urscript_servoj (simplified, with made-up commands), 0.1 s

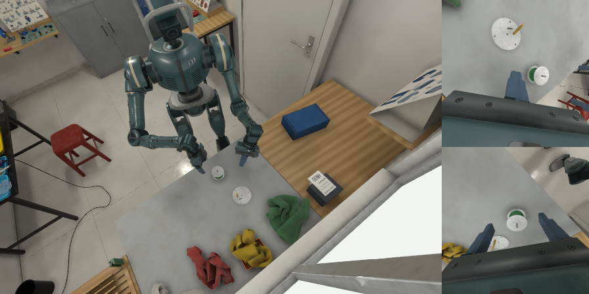R joints 56 17 -62 91 57 -96 169, 474 -29 138, 7 13 -99, -95 30 -2, 90. L joints 27 4 -1 94 29 -100 -8, 537 162 131, 29 -41 -86, -35 -89 31, 0. Torso joints 469. Base. Camera 995 37 1116, -52 4 -86, 26 96 -11
right: servoj([0.9696, 0.3051, -1.0872, 1.5878, 0.9920, -1.6688, 2.9438])
right: rq_move(46)
left: servoj([0.4658, 0.0747, -0.0110, 1.6332, 0.5098, -1.7475, -0.1368])
left: rq_move(255)
set_torso([0.469])
set_base([0.000, 0.000, 0.0000])

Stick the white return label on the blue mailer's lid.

right: servoj([0.9702, 0.3040, -1.0879, 1.5874, 0.9914, -1.6695, 2.9446])
left: servoj([0.4654, 0.0750, -0.0100, 1.6335, 0.5108, -1.7474, -0.1375])
left: rq_move(254)
set_base([0.000, -0.002, -0.0027])
